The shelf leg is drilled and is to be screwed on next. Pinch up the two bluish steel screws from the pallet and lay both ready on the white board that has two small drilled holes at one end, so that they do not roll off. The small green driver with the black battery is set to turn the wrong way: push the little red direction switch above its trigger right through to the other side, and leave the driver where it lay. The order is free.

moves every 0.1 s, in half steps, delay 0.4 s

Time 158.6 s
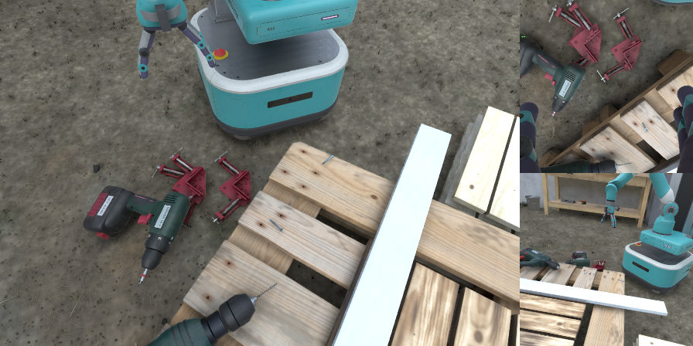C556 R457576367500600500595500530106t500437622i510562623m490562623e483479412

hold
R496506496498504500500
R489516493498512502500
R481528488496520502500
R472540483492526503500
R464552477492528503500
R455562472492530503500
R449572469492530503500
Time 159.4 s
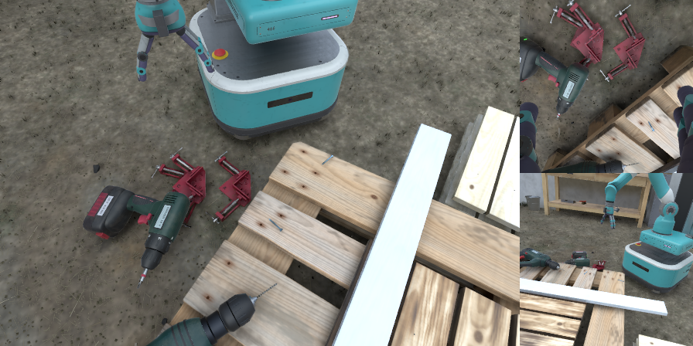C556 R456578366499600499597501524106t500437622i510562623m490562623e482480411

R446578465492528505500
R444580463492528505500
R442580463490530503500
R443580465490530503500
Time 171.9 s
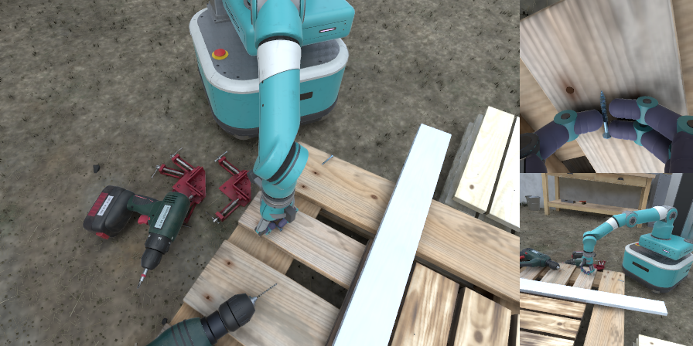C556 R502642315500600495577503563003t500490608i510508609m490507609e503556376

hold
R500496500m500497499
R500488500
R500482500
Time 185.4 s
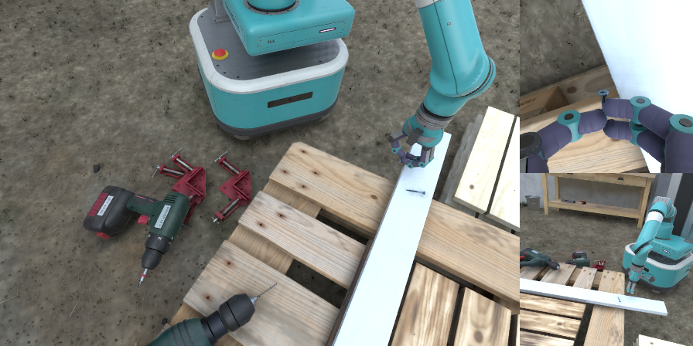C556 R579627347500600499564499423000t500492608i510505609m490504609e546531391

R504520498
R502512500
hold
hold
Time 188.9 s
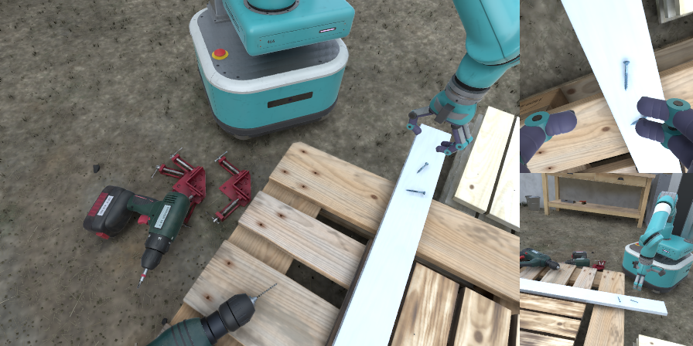C556 R585613349500600498564498423042t500471608i510528609m490528609e548525395

hold
hold
hold
hold
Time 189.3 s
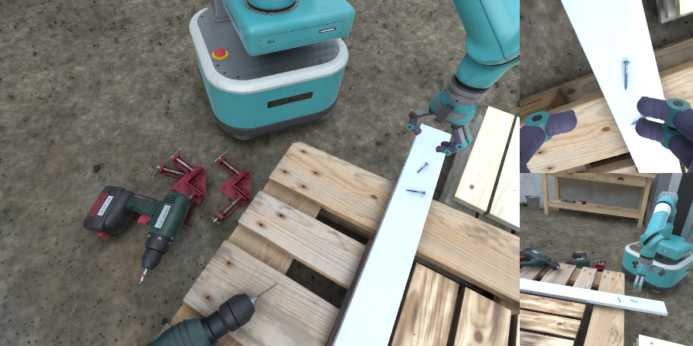C556 R585613349500600498564499423042t500471608i510528609m490528609e548525395

hold
hold
hold
hold
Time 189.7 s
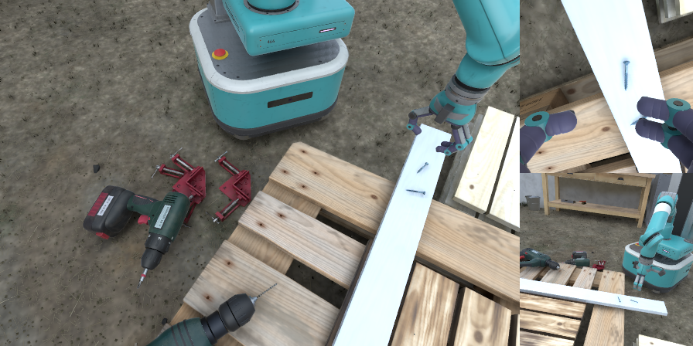C556 R585613349500600498564499423042t500471608i510528609m490528609e548525395

done
